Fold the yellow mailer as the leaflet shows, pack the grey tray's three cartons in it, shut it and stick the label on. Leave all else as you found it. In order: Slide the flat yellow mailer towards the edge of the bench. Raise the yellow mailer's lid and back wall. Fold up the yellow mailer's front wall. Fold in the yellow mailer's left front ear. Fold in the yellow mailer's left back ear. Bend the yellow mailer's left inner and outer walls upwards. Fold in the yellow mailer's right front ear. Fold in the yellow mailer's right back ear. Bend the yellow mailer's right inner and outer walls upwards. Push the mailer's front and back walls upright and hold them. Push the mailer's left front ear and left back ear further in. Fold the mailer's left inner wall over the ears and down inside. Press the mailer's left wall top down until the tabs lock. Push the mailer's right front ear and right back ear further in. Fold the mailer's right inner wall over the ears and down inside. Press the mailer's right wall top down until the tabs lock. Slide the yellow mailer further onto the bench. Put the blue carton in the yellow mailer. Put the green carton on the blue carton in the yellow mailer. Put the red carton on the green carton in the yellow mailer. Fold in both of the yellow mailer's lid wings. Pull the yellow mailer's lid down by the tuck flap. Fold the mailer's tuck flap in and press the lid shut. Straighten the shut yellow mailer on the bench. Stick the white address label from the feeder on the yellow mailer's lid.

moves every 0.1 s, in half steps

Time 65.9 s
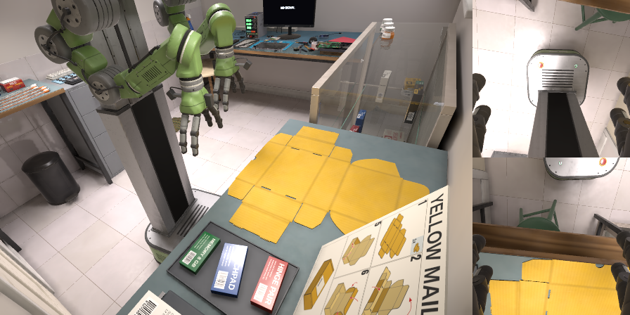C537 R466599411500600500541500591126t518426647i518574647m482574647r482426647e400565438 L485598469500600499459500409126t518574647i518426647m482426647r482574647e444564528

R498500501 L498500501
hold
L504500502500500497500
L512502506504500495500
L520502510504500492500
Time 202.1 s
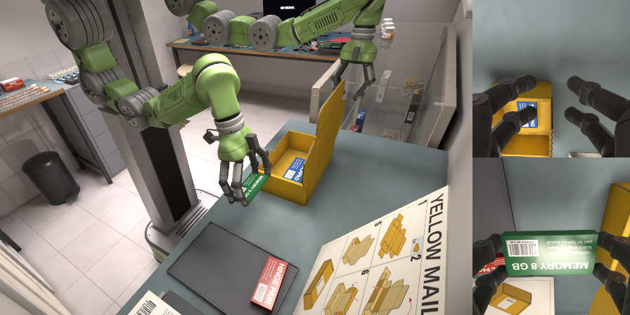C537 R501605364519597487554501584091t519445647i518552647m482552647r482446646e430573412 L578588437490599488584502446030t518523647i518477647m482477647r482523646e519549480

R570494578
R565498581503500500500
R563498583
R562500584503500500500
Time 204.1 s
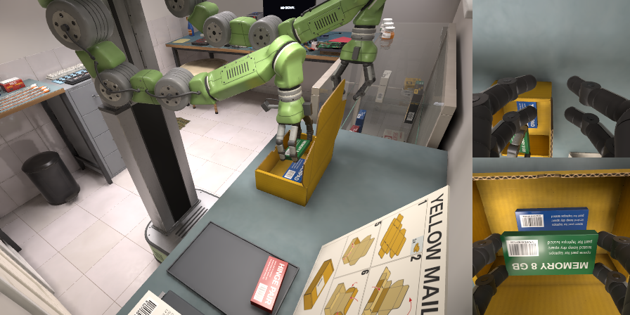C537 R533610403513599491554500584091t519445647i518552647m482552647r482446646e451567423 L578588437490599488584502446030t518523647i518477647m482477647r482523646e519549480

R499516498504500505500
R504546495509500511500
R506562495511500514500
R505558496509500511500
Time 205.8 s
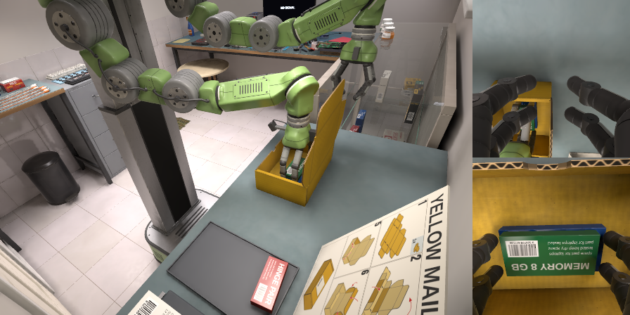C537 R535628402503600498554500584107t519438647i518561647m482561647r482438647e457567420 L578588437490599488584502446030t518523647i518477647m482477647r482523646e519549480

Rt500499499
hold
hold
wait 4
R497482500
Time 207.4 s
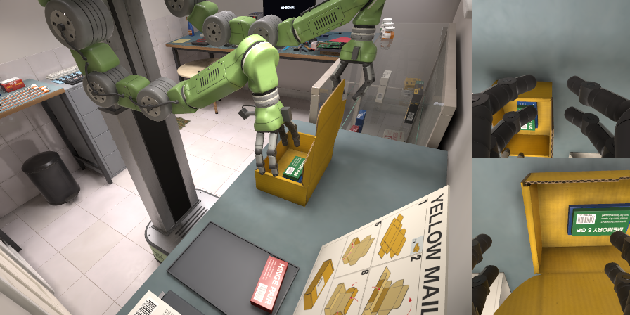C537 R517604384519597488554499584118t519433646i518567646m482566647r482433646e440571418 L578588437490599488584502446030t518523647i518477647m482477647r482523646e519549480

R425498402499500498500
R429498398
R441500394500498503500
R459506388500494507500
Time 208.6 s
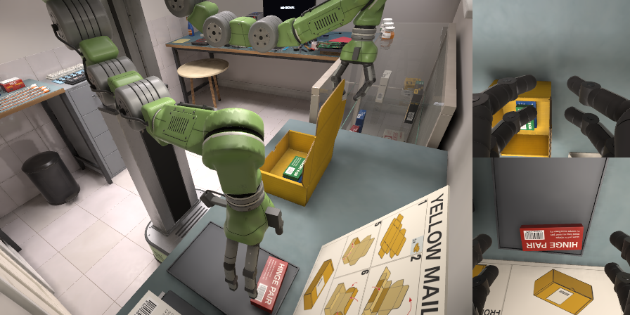C537 R500609319508600497544500590118t519433646i518567647m482566647r482433646e445555380 L578588436490599488584502446030t518523647i518477647m482477647r482523646e519549480

hold
hold
hold
hold
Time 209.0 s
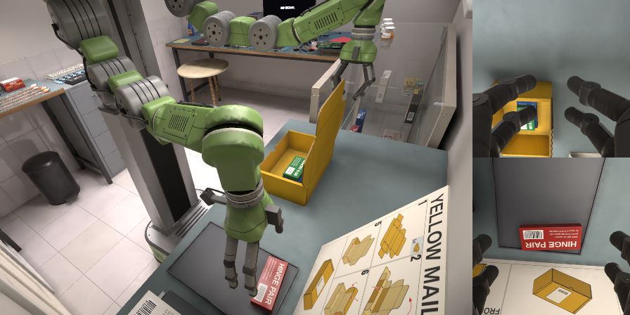C537 R500609320508600496544500590118t519433646i518567647m482566647r482433646e445556380 L578588437490599488584502446030t518523647i518477647m482477647r482523646e519549480

R501500504e504502499
Re504502499
R499498506
hold
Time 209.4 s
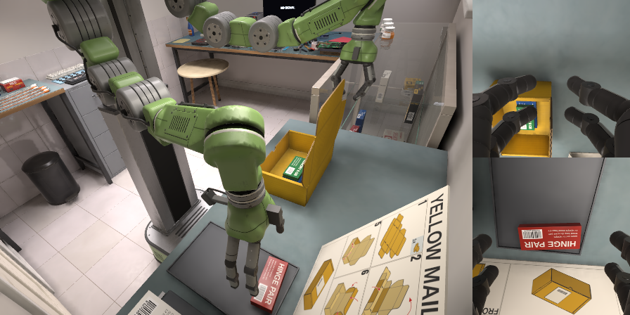C537 R501609320508600496544500590118t519433646i518567647m482566647r482433646e445556381 L578588437490599488584502446030t518523647i518477647m482477647r482523646e519549480

hold
R509530496501500502500t500501500i500499500r500501500
R520564487
R522574486501500504500
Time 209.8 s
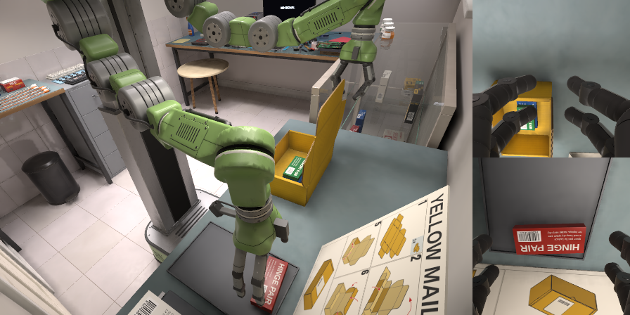C537 R504618318507600497544500590116t519434646i518566647m482566647r482434647e447556379 L578588437490599488584502446030t518523647i518477647m482477647r482523646e519550480

R519566488501500504500
R511552494
R503540500500500503500
R496526505500498503500e519448483
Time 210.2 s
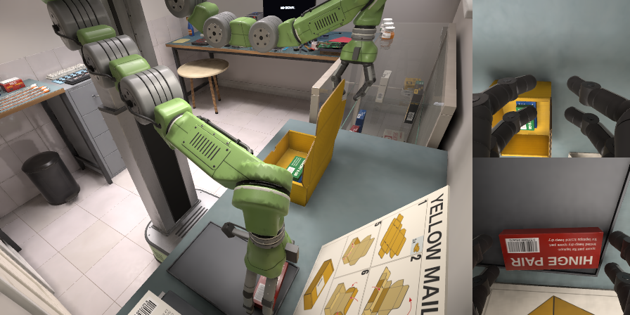C537 R506629317503600499544500590116t519434646i518566647m482566647r482434647e452549374 L578588437490599488584502446030t518523647i518477647m482477647r482523646e519550480

R495506506
R493500508500500500500
hold
Rt500506500i500494500m500495500r500506500
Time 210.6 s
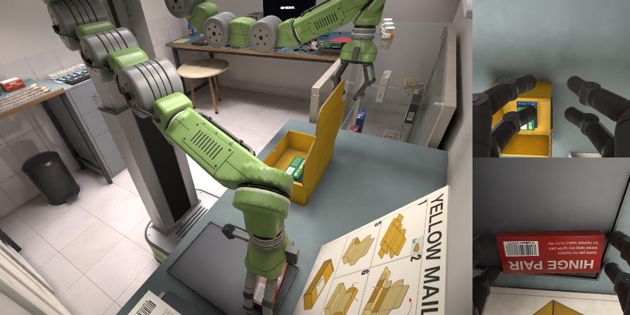C537 R506630317503600499543500590116t519434646i518566647m482566647r482434647e454544373 L578588437490599488584502446030t518523647i518477647m482477647r482523646e519550480

Rt500511500i500489500m500489500r500511500
Rt500511500i500488500m500488500r500512500
Rt500508500i500495500m500496500r500505500
Rt500496501i500497501m500498501
Rt500500501i500491501m500492501r500508501
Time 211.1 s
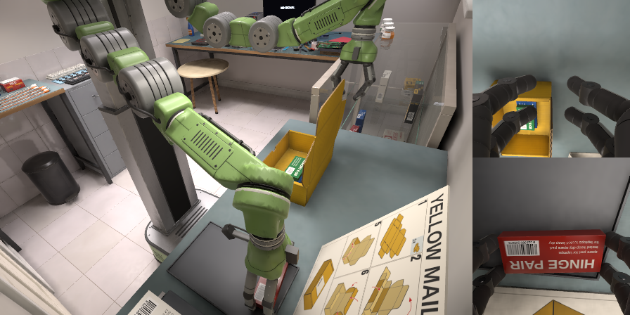C537 R506630317503600499543500590101t519442646i518559646m482559646r482442646e454544373 L578588437490599488584502446030t518523647i518477647m482477647r482523646e519550480

Rt500504502i500484502m500485502r500514502
Rt500508501i500484501m500485501r500516501
Rr500517501
Ri500487501
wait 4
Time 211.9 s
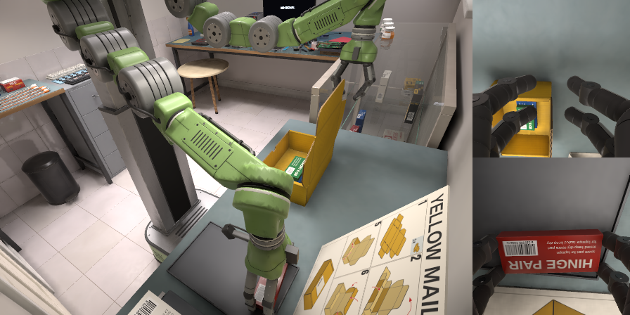C537 R506630317503600499543500590099t519442647i518556647m482556647r482442646e454544373 L578588437490599488584502446030t518523647i518477647m482477647r482523646e519550480

R498488504499500498500e490536510
R496470505498500494500e475582524
R493456508496500491500e471584527
R490450507496500491500e476552521
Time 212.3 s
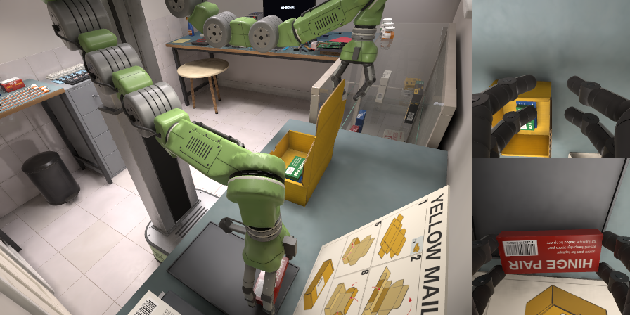C537 R506624317508600496543500590099t519442647i518556647m482556647r482442646e450558377 L578588437490599488584502446030t518523647i518477647m482477647r482523646e519549480

R493448510496500491500e485532514
R495440529494502489500e482544526
R494432555493504488500
R493446583496506491500
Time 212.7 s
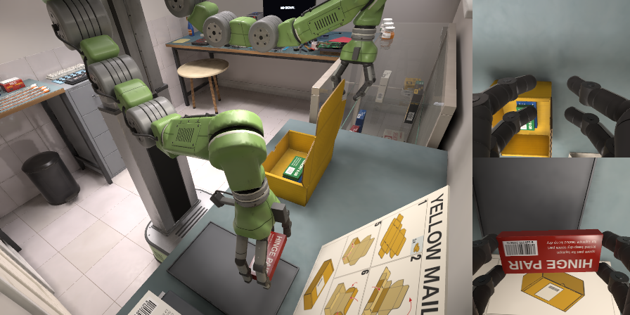C537 R505611324516598491545501589099t519442647i518556647m482556647r482442646e445569383 L578588437490599488584502446030t518523647i518477647m482477647r482523646e519549480

R495466602498506494500
R495480609499508496500
R495482609500508497500
R497482608500506497500
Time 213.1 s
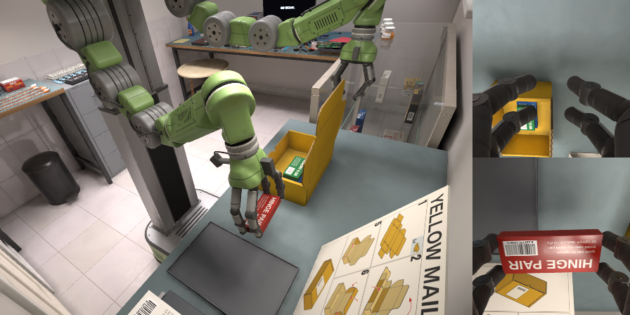C537 R504606347519597488550501587099t519442647i518556647m482556647r482442646e440579397 L578588437490599488584502446030t518523647i518477647m482477647r482523646e519549480

R499484607500506497500
R509486607500506497500
R519488604502506499500
R537494600
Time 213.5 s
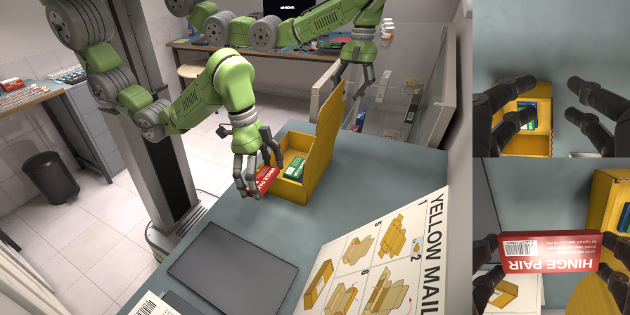C537 R507604368521597486554500584099t519442647i518556647m482556647r482442646e437583409 L578588437490599488584502446030t518523647i518477647m482477647r482523646e519549480

R552500594502500503500
R561502589502500503500
R563500585504500502500
R563500585504500502500e545488526 Le502496499
